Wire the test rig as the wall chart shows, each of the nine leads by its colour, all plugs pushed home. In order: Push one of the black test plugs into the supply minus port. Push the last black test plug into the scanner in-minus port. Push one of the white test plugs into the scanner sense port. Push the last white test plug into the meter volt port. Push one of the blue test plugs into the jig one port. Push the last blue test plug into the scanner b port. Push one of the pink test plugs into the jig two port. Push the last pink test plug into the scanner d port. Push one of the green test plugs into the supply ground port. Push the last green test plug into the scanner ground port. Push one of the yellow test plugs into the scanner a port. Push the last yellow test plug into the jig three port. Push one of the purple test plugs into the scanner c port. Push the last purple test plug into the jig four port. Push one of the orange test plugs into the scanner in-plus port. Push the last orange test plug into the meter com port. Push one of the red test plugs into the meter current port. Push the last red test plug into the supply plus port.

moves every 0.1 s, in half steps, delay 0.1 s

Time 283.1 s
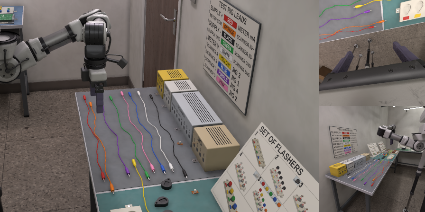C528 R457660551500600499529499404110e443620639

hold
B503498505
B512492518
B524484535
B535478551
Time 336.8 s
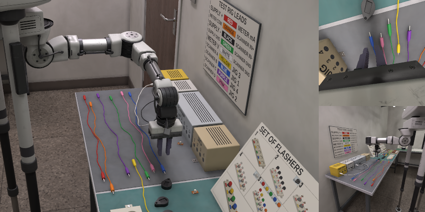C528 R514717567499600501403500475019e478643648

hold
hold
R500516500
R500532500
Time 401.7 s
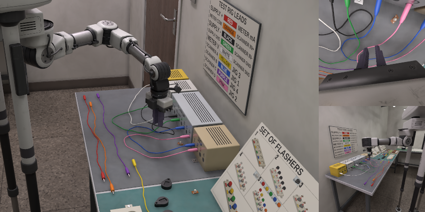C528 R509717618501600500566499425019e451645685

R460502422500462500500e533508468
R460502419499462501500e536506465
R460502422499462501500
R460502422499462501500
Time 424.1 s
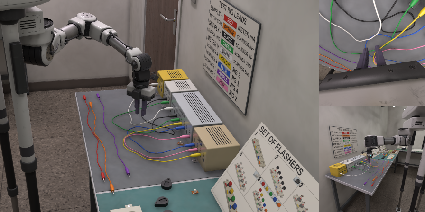C528 R488717641501600500589499455019e425642700

R433502591501472501500e388490524
R433500591500472500500e385488516
R432500589500470500500e387486507
R432502589501470501500e387488501
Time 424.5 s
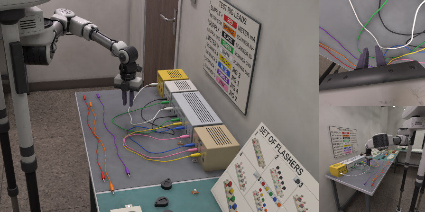C528 R474717660501600500597499474019e401640705

R435502589501472501500e393492494
R435500589499472501500e400490486
R433500591499472501500e401486482
R432500589500472500500e406488476
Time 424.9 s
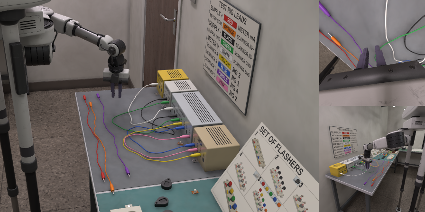C528 R460717679500600500600500496019e378637704

R433500591501470501500e413494474
R435502589501470501500e428494473
R437500586500472500500e436492473
R441500579500476500500e445494475
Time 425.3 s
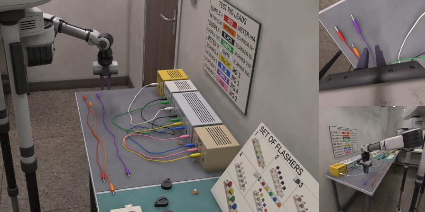C528 R445717697500600500599500517019e360636699

R455500559500482500500e461498481
R471500539501488501500
R486502519501494501500
hold
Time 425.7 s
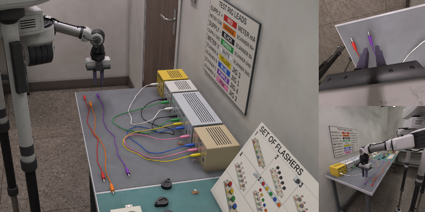C528 R437717708500600500596500529019e351635694

hold
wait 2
R499524499
R497548500
R497568500
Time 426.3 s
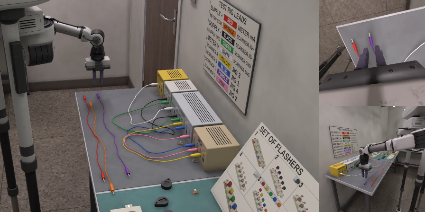C528 R436719709500600500596500529019e351636694

R500570500
R500558500e507528504
R500540500e506518502
R500520500e501506501
